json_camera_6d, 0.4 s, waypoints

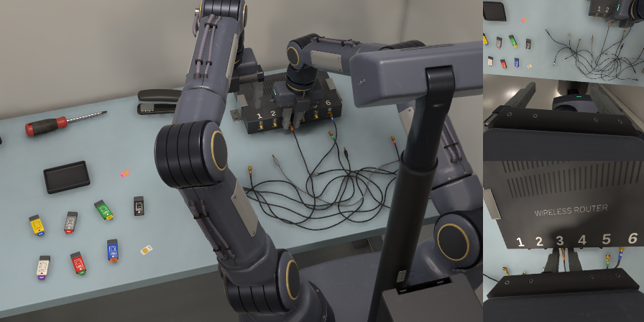R 120 -93 1954, -11 68 73, 96 -11 25, 16. L -28 -105 1553, 1 66 75, 97 -19 15, 110. Camera 1446, -1 -66 -75
{"right": {"position": [0.120, -0.093, 1.954], "rotation": [-0.247, -0.728, 0.639, 0.963, -0.111, 0.246], "gripper": 0.016}, "left": {"position": [-0.028, -0.105, 1.553], "rotation": [-0.245, -0.726, 0.643, 0.969, -0.193, 0.151], "gripper": 0.110}}

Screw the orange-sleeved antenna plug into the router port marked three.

{"right": {"position": [0.116, -0.092, 1.954], "rotation": [-0.247, -0.729, 0.638, 0.907, -0.406, -0.113], "gripper": 0.016}, "left": {"position": [-0.028, -0.105, 1.553], "rotation": [-0.245, -0.727, 0.642, 0.969, -0.193, 0.151], "gripper": 0.110}}
